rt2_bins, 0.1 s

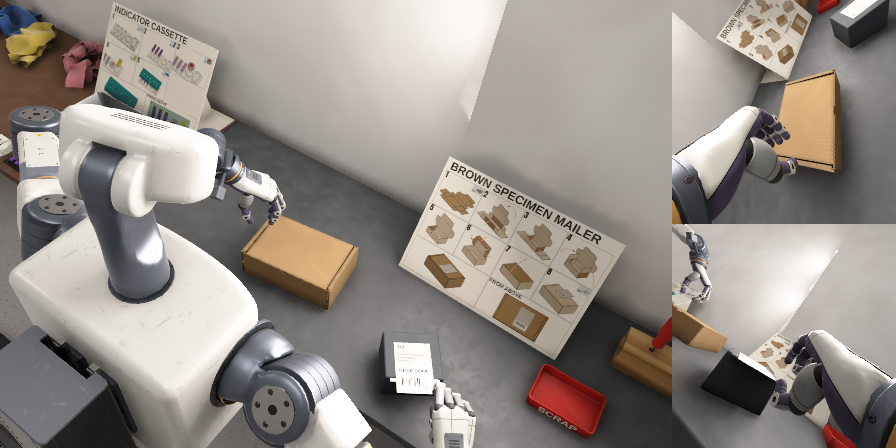R 375 -340 93, 72 50 -48, 39 27 88, 15, tips 17 25 106, 17 66 108, 6 43 74, -10 40 66, -22 39 60. L 497 193 146, -1 1 -100, -66 75 1, 31, tips 15 -24 124, 21 -70 125, 4 -70 125, -12 -71 121, -27 -73 109. Base. Camera -203 -427 1134, 59 35 -73, 57 -82 6

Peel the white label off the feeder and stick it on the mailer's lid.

0 128 134 125 128 128 128 217 128 128 128 128 130 128 128 129 128 128 129 128 128 128 128 130 133 129 127 128 116 171 128 128 128 128 128 128 128 128 128 128 128 128 128 128 128 128 128 128
